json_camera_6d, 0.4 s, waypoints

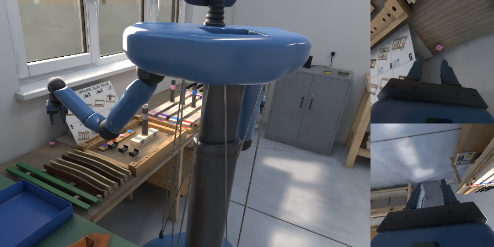R 420 -80 1671, 18 53 83, -91 -23 34, 44. L -645 -10 1441, -26 72 64, -91 4 -41, 44. Base. Camera 790, 7 -91 -41
{"right": {"position": [0.420, -0.080, 1.671], "rotation": [-0.371, 0.814, -0.447, -0.912, -0.228, 0.342], "gripper": 0.044}, "left": {"position": [-0.645, -0.010, 1.441], "rotation": [0.318, 0.694, -0.646, -0.911, 0.035, -0.411], "gripper": 0.044}, "base": [0.000, 0.000, 0.000]}

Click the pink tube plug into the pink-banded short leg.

{"right": {"position": [0.420, -0.080, 1.672], "rotation": [-0.371, 0.814, -0.447, -0.912, -0.227, 0.343], "gripper": 0.044}, "left": {"position": [-0.714, 0.075, 1.504], "rotation": [0.081, 0.664, -0.743, -0.992, -0.022, -0.128], "gripper": 0.044}, "base": [0.000, 0.000, 0.000]}
